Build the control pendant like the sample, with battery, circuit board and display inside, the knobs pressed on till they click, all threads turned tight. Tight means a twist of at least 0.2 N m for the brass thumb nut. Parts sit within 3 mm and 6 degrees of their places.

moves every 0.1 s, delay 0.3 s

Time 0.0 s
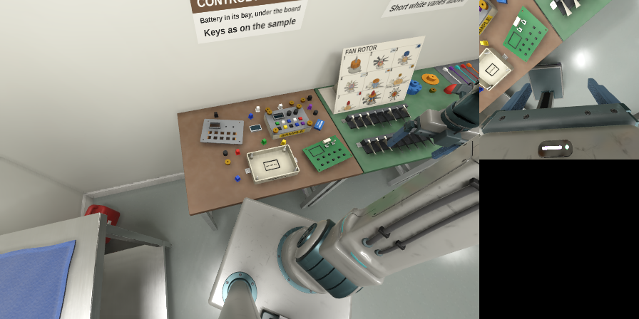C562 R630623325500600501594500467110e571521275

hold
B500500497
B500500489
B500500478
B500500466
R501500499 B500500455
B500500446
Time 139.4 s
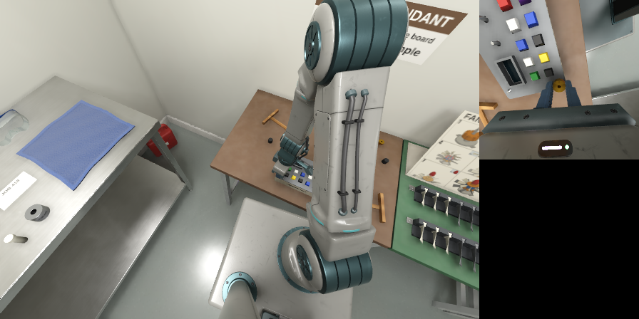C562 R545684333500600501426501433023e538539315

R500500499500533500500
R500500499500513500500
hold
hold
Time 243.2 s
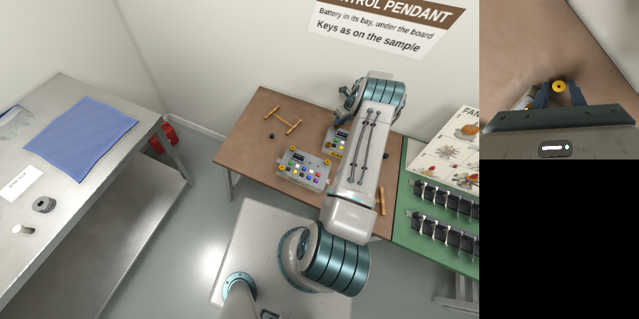C562 R626694404500600501592500539025e588589339

R500500500500500500493
R500500500500500500504
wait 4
R500487500500498500500
R499474499500495500500
R497462493500484500500
R493461483500473500500
R487470471500466500500
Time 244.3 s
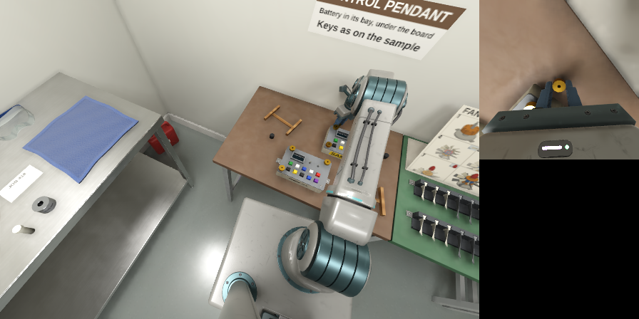C562 R626689404500600501591499542025e588585338

R480484460499465501500e496454477
R477495454499465501500e497460477
R478499453500465500500
R478500453500465500500
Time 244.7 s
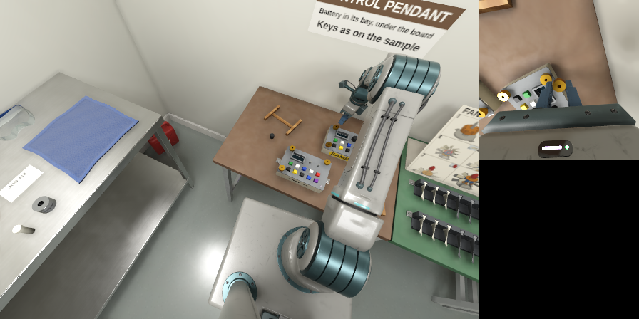C562 R621677393500600501564499577025e587567330

R478500453499465500500
R477500453499465500500
R477500453500466500500
R478500453500466501500
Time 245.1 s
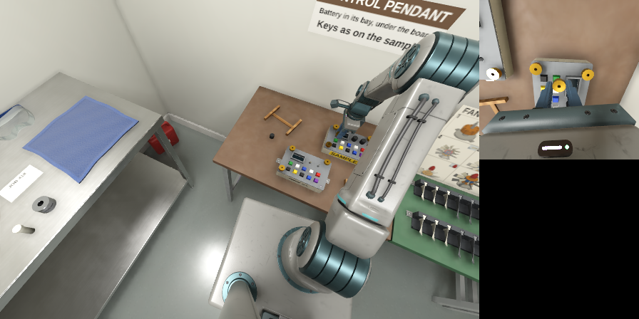C562 R612677373501600501518499598025e587553320

R478500453499465501500
R478500454499465500500
R478500453500466500500
R478500453500466500500
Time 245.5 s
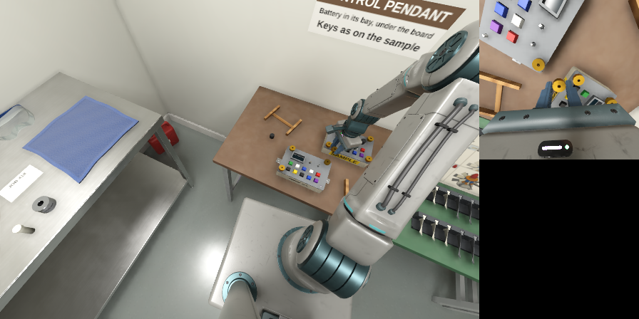C562 R602677353500600501468499595025e588544309

R478499454500466500500
R481500460499470500500
R484501466499475500500
R488505474499480501500
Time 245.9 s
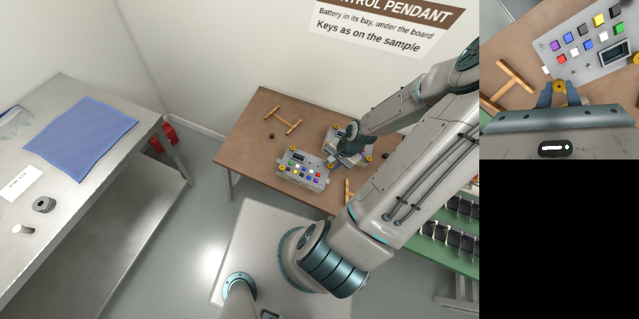C562 R593677334501600502426499567025e587537301

R491507481500485501500
R495509489500490500500
R497509495500493500500
R499506498
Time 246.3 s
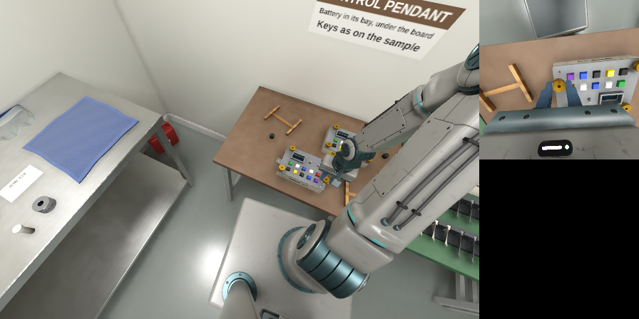C562 R588679322500600501409499541025e585535299

hold
hold
hold
hold
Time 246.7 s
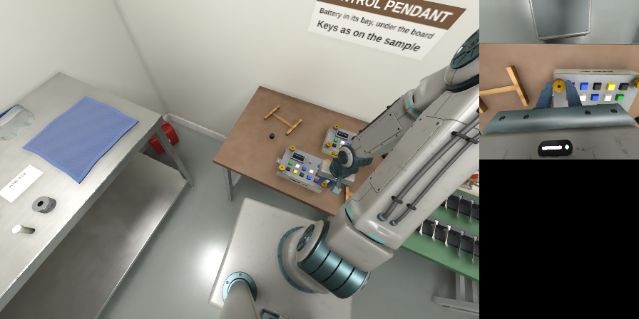C562 R587682321500600501407499536025e585537302

hold
R500500501
hold
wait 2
R500501500
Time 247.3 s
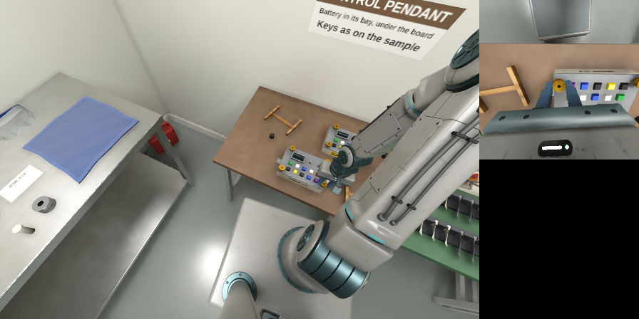C562 R587682321500600501407500536025e585537302

R499503500
R499504499
R499505499
R500505499
hold
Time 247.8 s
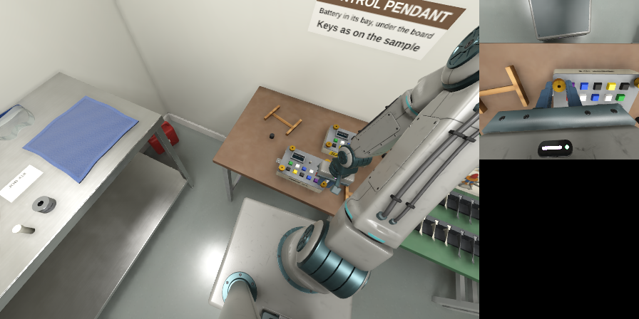C562 R587683321500600501407499536025e584538304

R500500500
hold
hold
hold
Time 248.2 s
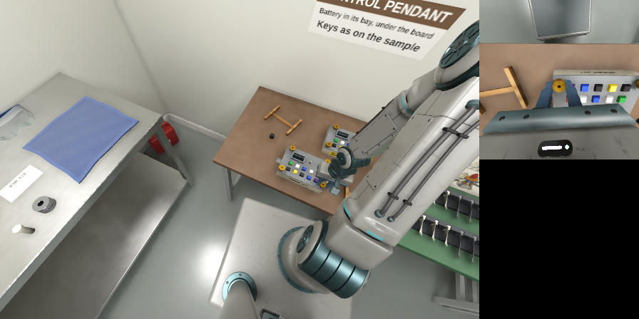C562 R587684321500600501407499536025e584538305

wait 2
R500500500500523499492
R500500499500546500500
R500500499500556500500
R500500499499556500500
R500500500499556500500
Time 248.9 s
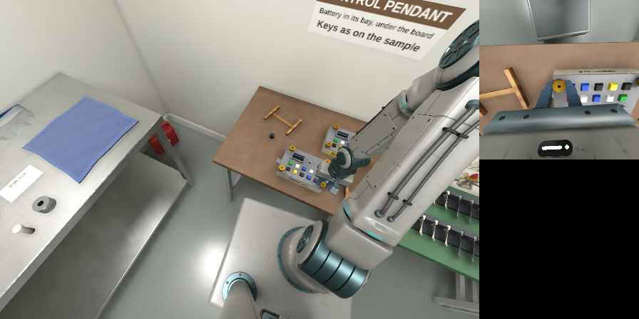C562 R587684321500600501416499555025e583538306

R500501500500556500500
R500501500500556500500
R500501500499556500500
R499501500500556500500
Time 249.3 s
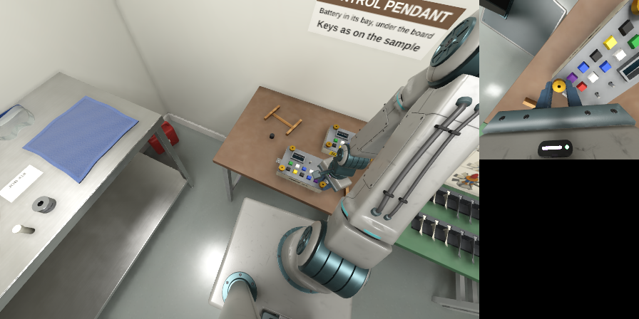C562 R587684321500600501483499599025e581538307

R499501500500556500500
R499501500500556500500
R499501500500556500500
R499501500500556500500
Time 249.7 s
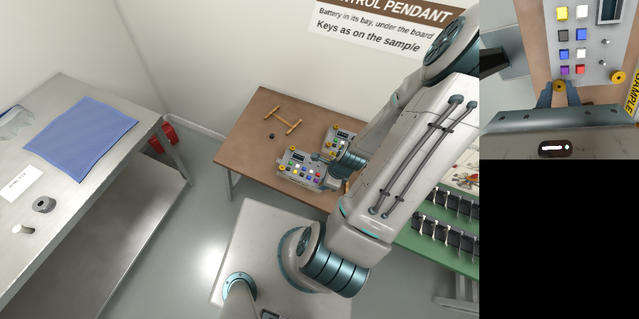C562 R587684321501600501561499580025e579538308

R499501500500556500500
R499501500500556500500
R499501500500556500500e494501504
R499501500500556500500e493501505
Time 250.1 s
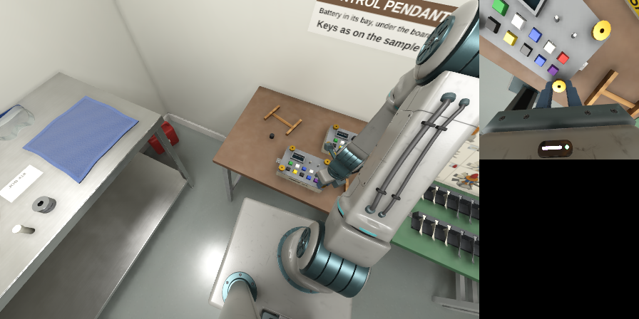C562 R587684321501600501600499510025e577538309

R499501500500555500500e491501506
R499501500500555500500e488502507
R499501500500556500500e485502508
R499501499500556500500e483503510
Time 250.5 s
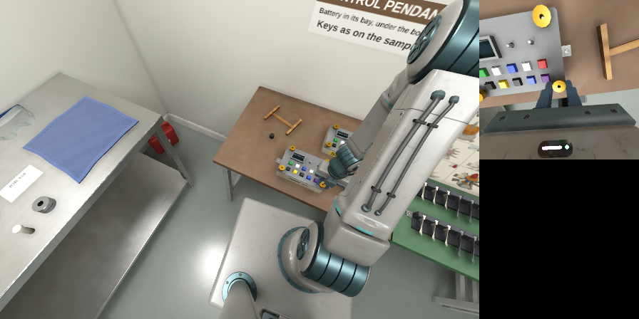C562 R587684321501600500575500434025e574539311

R499501499500556500500
R499500499500556500500
R499500500500556500500
R499500499500556500500
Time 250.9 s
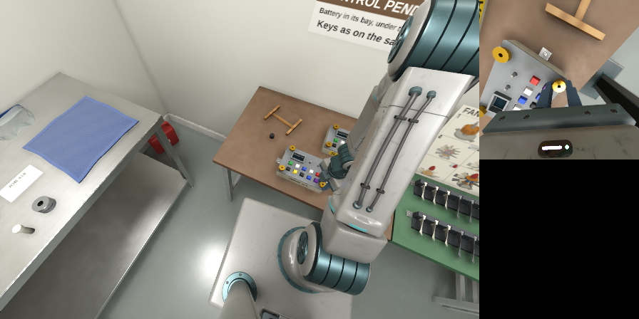C562 R587684321500600501504501400025e566540314

R499500499500556500500
R499500499500556500500
R499500499500556499500
R499500499500556499500
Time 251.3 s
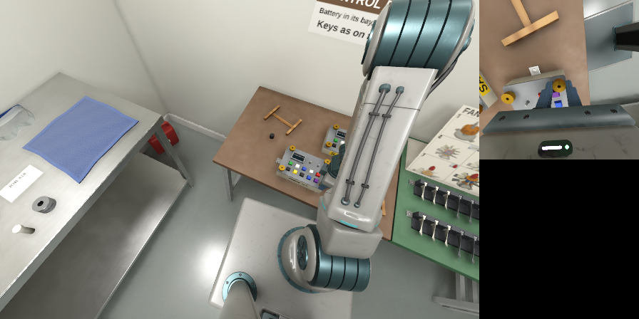C562 R587684321500600501429500429025e560541318

R499500499500556500500
R499500499500556500500
R498500499500552500500
R498500499500534500500
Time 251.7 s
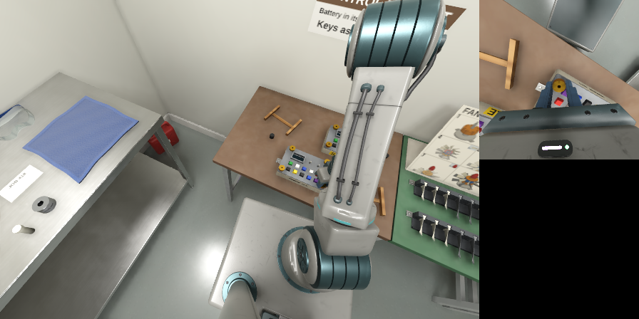C562 R587684321500600501400500503025e555543320

hold
hold
hold
R500500500500500500500
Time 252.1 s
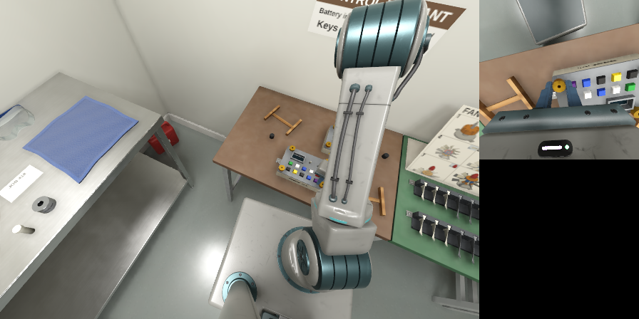C562 R586684321501600501420500560025e553544321

hold
hold
hold
R499500500500476500510
R499500500500453500508
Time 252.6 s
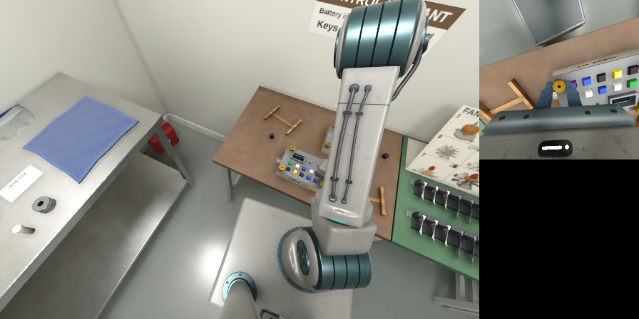C562 R587684321501600501420500561025e553544321

R499500500499443501500
R500500499499443500500e508498497
R500500500500443500500
R500500500500443500500
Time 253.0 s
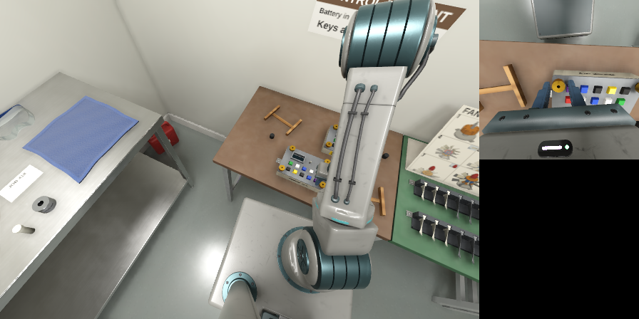C562 R586684321500600501401500512033e556543320

R501500500500443500500
R500500500500443500500e511497495
R500500499500444500500
R500500500500444500500
